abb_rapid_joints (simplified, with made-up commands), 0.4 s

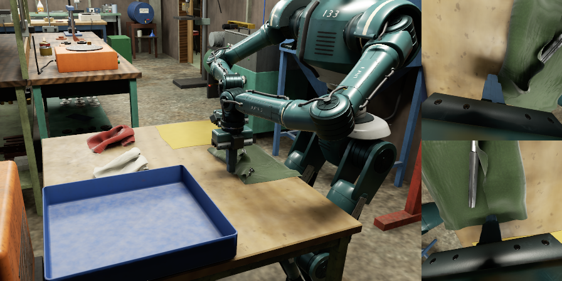R joints 48 40 -80 119 54 -90 -14, 326 -127 24, 0 0 -100, 100 1 0, 0. L joints 58 22 -84 96 60 -87 -17, 406 44 24, 0 1 -100, -100 1 0, 0. Torso joints 434. Base. Camera 873 958 518, -37 -85 -37, -92 40 2
T_ROB_R: MoveAbsJ [48.3,40.1,-79.7,119.1,54.4,-89.8,-14.3], v10, fine, tool0;
T_ROB_R: g_MoveTo 0.0;
T_ROB_L: MoveAbsJ [58.5,21.6,-83.8,95.9,60.1,-87.5,-17.2], v10, fine, tool0;
T_ROB_L: g_MoveTo 0.0;
Set_torso [433.8];
Set_base [0.0,0.0,0.0];

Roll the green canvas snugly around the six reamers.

T_ROB_L: MoveAbsJ [57.8,21.5,-84.2,95.4,59.5,-86.7,-17.3], v20, fine, tool0;
T_ROB_L: g_MoveTo 0.2;
Set_base [-0.2,0.1,0.0];
